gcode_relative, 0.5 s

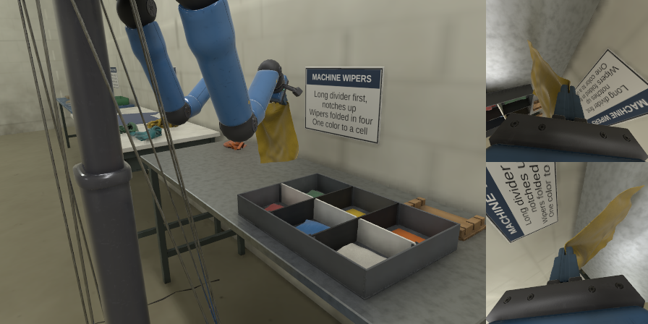R 599 190 338, 65 53 -55, -52 -21 -82, 2. L 594 395 281, 63 -40 -67, 77 22 60, 2. Base. Camera -247 -909 512, 49 82 -29, 85 -52 -5

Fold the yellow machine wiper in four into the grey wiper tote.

T1 G91 G1 X4.6 Y16.5 Z-23.5 A5.1 B8.6 C-8.2 S0.0
T2 G91 G1 X7.0 Y26.4 Z21.6 A15.9 B-4.9 C0.4 S0.5
